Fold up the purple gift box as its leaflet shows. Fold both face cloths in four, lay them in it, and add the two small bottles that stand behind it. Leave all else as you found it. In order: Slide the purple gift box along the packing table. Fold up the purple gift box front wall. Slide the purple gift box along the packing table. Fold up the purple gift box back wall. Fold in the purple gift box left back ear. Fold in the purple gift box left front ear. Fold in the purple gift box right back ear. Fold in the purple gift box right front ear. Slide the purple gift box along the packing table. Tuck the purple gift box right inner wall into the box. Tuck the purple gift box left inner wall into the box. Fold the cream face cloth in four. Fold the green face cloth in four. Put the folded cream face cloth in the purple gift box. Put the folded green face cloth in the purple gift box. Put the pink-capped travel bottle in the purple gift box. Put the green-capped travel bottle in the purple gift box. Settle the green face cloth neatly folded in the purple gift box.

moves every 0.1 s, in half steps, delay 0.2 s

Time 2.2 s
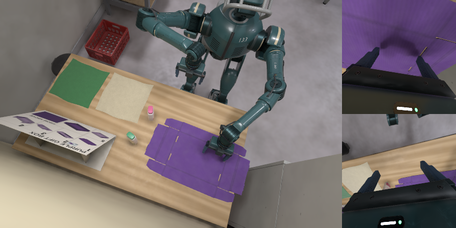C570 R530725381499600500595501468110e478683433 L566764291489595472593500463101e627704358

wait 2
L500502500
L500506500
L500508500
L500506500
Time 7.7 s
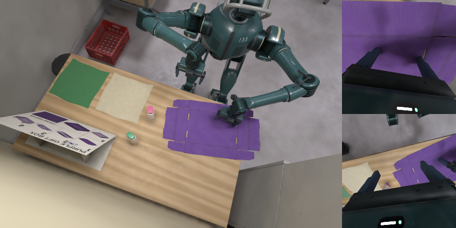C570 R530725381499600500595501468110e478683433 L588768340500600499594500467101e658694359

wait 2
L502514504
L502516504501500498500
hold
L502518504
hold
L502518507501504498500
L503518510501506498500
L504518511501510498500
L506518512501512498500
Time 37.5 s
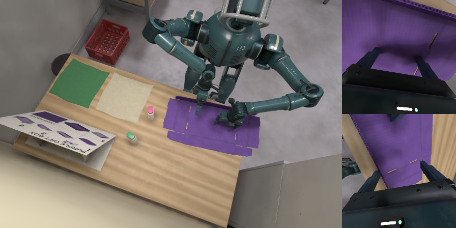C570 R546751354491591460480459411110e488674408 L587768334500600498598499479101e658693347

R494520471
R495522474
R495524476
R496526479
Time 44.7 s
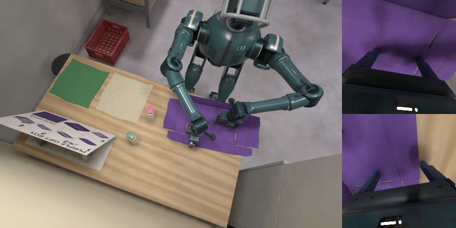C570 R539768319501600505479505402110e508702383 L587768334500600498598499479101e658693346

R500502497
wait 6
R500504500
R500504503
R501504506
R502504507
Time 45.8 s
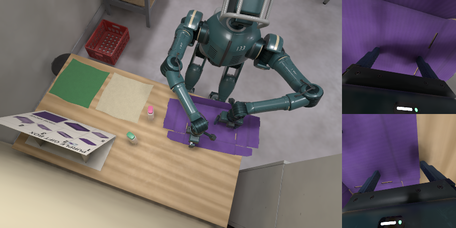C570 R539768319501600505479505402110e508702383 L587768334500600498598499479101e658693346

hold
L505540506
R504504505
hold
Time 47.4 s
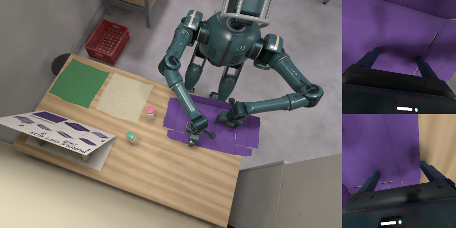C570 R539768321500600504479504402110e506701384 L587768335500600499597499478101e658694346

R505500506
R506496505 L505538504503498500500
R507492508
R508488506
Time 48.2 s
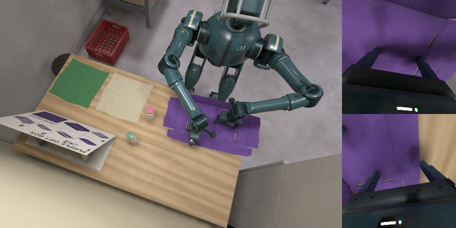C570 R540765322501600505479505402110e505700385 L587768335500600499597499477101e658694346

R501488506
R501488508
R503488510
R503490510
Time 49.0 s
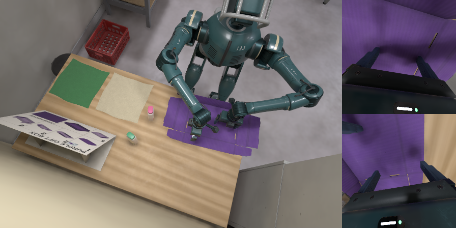C570 R541759326501600505479505402110e502696387 L587768335500600499597499477101e658694346

hold
L506532502
L509524502
L514520498
L521518496
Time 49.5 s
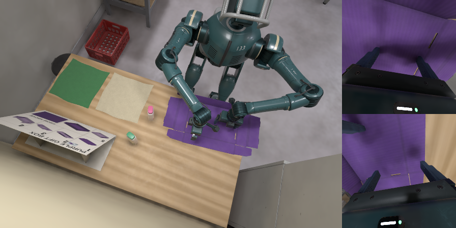C570 R541758327501600505479505402110e502695388 L587768335500600499597499477101e658694346

L530518493
L536520489
L538520486
L539522484
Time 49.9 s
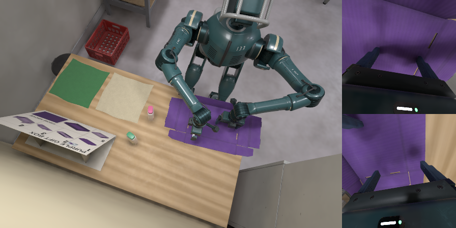C570 R541758327501600505479505402110e502695388 L590768334500600500597500478101e661694347

L541522486
L542522487
L544522485
L544522485
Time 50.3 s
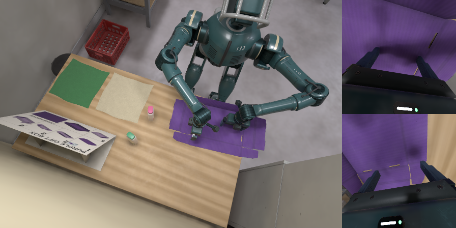C570 R541758327501600505479505402110e502695388 L597768331500600499598500478101e669695349

L542522487
L540522487
L537522488
L531522488
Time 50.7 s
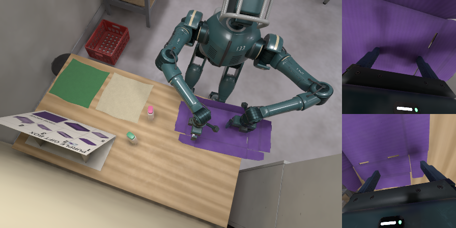C570 R541758327501600505479505402110e502695387 L603768329500600499598500478101e673696351

L526522492
L519520494
L515522496
hold
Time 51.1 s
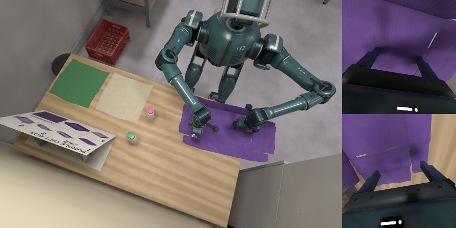C570 R541758327501600505479505402110e502695387 L608768327500600499598500478101e677698353

hold
R506502499500492500500 L507500498
R512502501500484500500 L506480495501496498500
R519502504500476500500 L502462487502486497500
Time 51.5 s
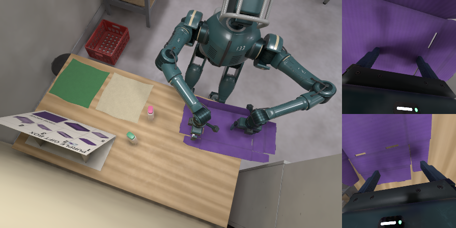C570 R541758327501600505479505402110e502695388 L609768327500600499598500478101e678698353

R522500507500470500500 L502460481505474494500
R526502505498468499500 L504474475506468492500
R526504505498466499497 L505488474504466491500
R526502505498466499500 L504496475504464491500
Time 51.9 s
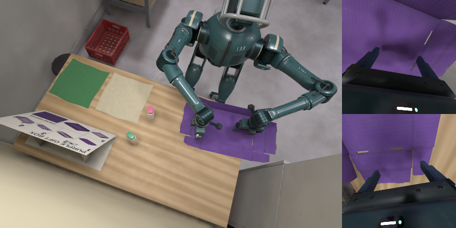C570 R544759328500600505495505400110e503695387 L610762324503600502599497488101e677696353

R525502506498466499500 L505496476504464491503
R525502506498468499500 L505496476504464491500e478490493
R526502505500468500500 L505496476506464492500e478492493
R526502505500466500500 L505496476505464494500e478494493
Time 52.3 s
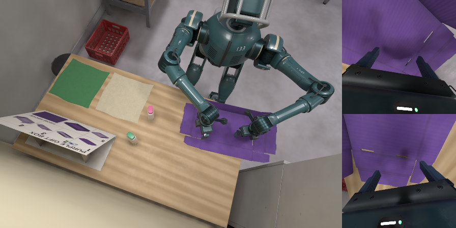C570 R550759329500600504520504402107e505696386 L611760319508599507599491514101e672694351

R526502505498466499497 L505496476504466491500
R525502506498468499500 L502494477504466491500
R525500506498468499500 L504494478504466491500
R526500505497466500500 L505496476505464494500
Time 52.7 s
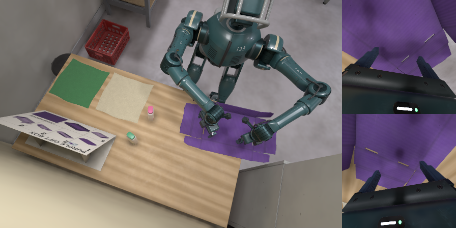C570 R556759330500600504544503410104e508697385 L612759314512598514591484538104e666693349

R526500505497466500500 L505496476505464494503
R525502506498468499500 L502496477504466491500
R525502506498468499497 L504496478504466491500
R526502505498466499500 L502494477506464492500
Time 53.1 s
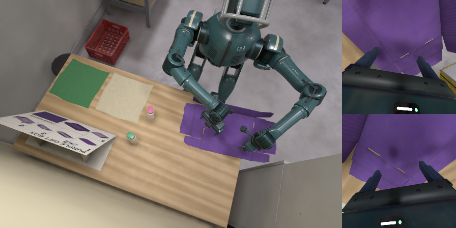C570 R562759331499600502567502425104e511697384 L613757308513597522575476562107e660694347

R526502505500466500500 L505496476506464492500
R524502505500468500500e515498496 L502496477504466491500
R525502506498468499500e515496496 L502494477504466491500
R527508508498468499500 L502494477503466492500
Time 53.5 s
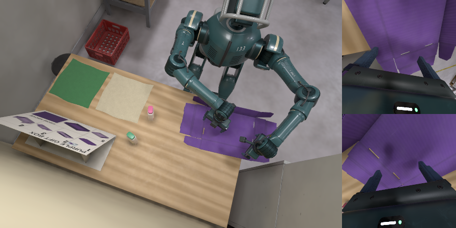C570 R567759332499600501583501444101e514698383 L614756303513595529554469578107e654695345

R527516508498468499500 L502496477503466492500
R525526506500470500500 L503502480505468494500
R521530506500474500500 L502510484505472494500
R516528505500480500500 L503520492504484495500
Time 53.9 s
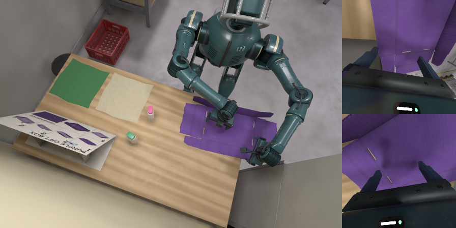C570 R573762334500600500594500465101e517700382 L615755298510593535531464588107e647699343

R511520506500486500500 L501526498500492497500
R505512504 L502520501
L502508501500500500500
R500500500 L500500500
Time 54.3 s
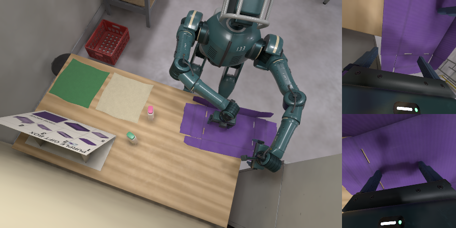C570 R576767335500600501598500478101e518702381 L615758297509592537520461590107e645701343

hold
hold
hold
hold
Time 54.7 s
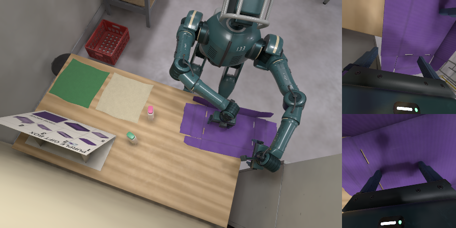C570 R576767335500600501598500478101e518702381 L615759297509592538520461590107e645702342

hold
R499498502
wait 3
R500504500
R500510500
R500514500
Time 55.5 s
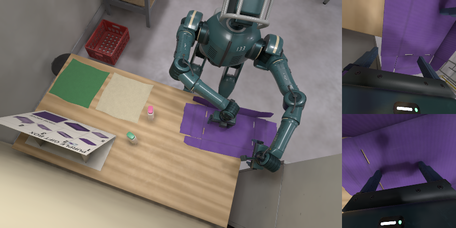C570 R576767335500600500598500478101e518702381 L615759297509592537520461590107e645702342

R501514498
R501518498
R500524500
R500528500
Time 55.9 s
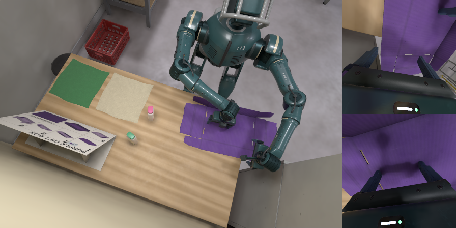C570 R576768335499600500598501478101e518702381 L615759297509592537520462590107e645701342

R500530500
hold
R500532500
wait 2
L498508499
L497514500499500502500
L498524503
L499528504
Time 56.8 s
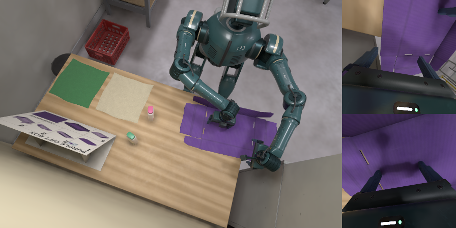C570 R576768335499600500598501478101e518703381 L615760298509592537520462590107e646702342

L501530508
L501530508e512500501
L502528507
L502524504
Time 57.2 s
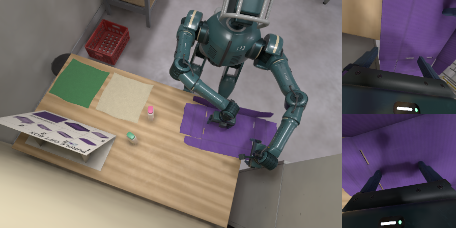C570 R576768335499600500598501478101e518703381 L615764299508593537520463591107e648703343

L502520504
L500514503
L500508500
hold
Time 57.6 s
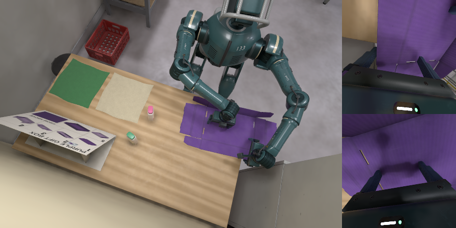C570 R576768335499600500598501478101e518703381 L615769301508593537520463591107e650703343

hold
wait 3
L498506496
L499506494
hold
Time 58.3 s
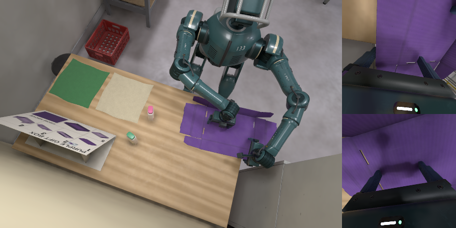C570 R576768335499600500598501478101e518703381 L615770301508593537520463591107e650704343

hold
hold
L498498499
L500490500
L501484498
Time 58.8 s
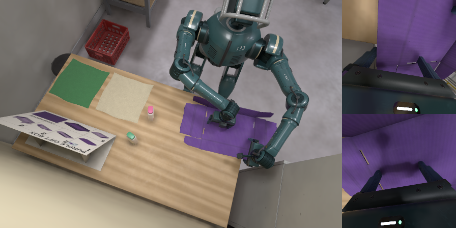C570 R576768335499600500598501478101e518703381 L615770301508593537520462590107e650704342

L501480498
L498476499
L498474499
L500474500
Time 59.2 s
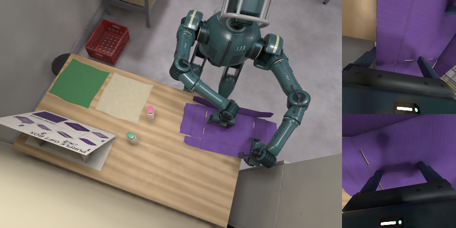C570 R576768335499600500598501478101e518703381 L615765301508593537520462591108e651702343

L500474503
L500474503
L501474506
L501474508
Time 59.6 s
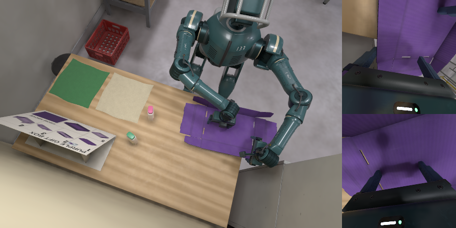C570 R576768335499600500598501478101e518703381 L615760302508593537520462591108e651699344

L502476514
L504478515
L502480517500502500500
L504482518
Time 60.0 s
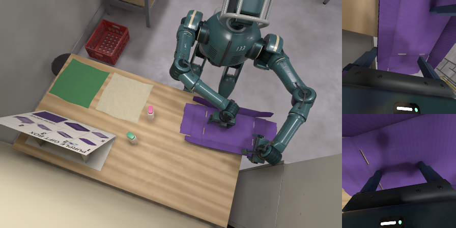C570 R576768335499600500598501478101e518703381 L616756304508593537520463591108e654696345

L504484521
L505488524
L505490524
L505494524e522484511
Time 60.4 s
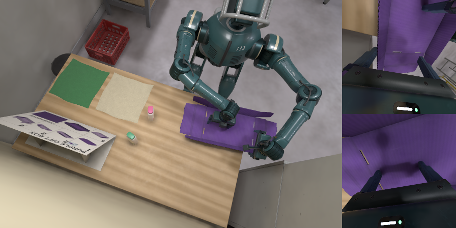C570 R576768335499600500598501478101e518703381 L617753308509593536520463591108e658694346

L505496526
L505500526
L505504526
L505506526
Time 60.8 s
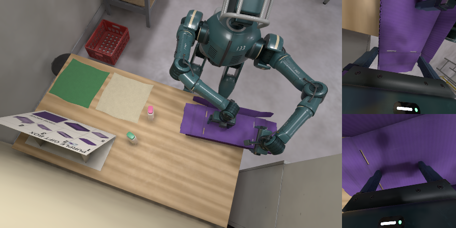C570 R576768335499600500598501478101e518702381 L618751313509593536520463591108e662691348

L507510528
L505514526
L505516524
L506520522
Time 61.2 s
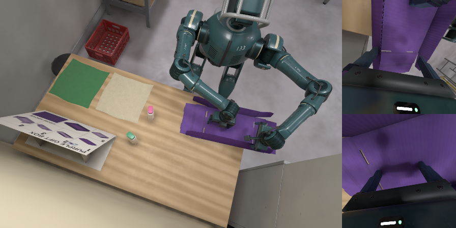C570 R576768335499600500598501478101e518702381 L619752319508593535520464591108e668691351

L504524521
L504524518
L503524512
L503524512
